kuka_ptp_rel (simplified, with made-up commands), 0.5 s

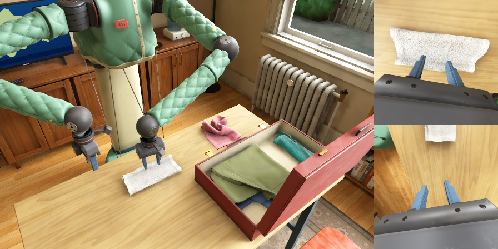R joints 87 73 -104 114 82 -75 -52, 636 -462 179, 1 0 -100, 100 6 1, 40. L joints 80 3 -106 84 82 -72 73, 679 -236 69, 0 1 -100, -19 -98 0, 48. Torso joints 765. Base. Camera 1410 -603 939, -62 47 -63, 60 80 1

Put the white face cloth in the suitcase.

R: PTP_REL {A1 0.25, A2 0.17, A3 0.14, A4 0.00, A5 0.11, A6 -0.63, A7 -0.89}
L: PTP_REL {A1 -1.79, A2 -0.92, A3 -1.32, A4 -2.36, A5 -0.64, A6 1.96, A7 2.80}
